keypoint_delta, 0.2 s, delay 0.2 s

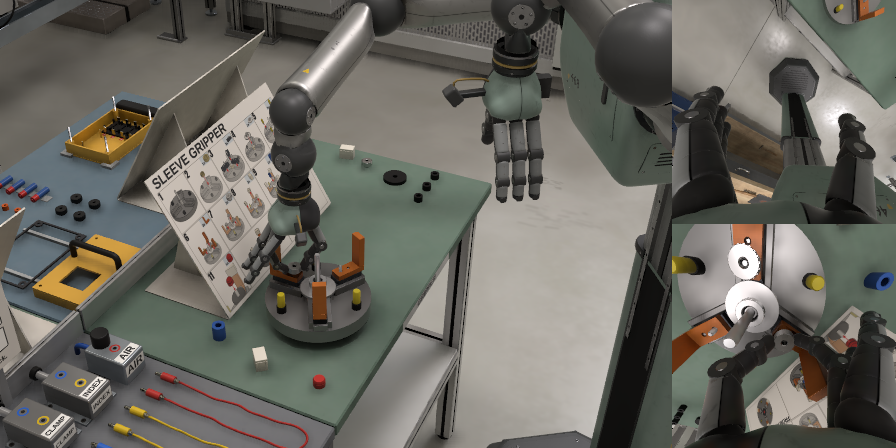R -83 1018 1280, -3 100 -2, -97 -3 -25, 19, tips 0 -19 144, 23 88 141, 0 18 146, -23 84 143. L 233 680 1089, 0 100 0, -14 0 99, 126, tips 0 76 145, 23 -74 147, 0 -74 147, -23 -74 147. Base. Camera 1119, 0 59 81, 100 1 0

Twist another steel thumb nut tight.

R499500501504500506499500491t500499500i500500500m500501500r500501500 L500500500500500500500500500 B500500500
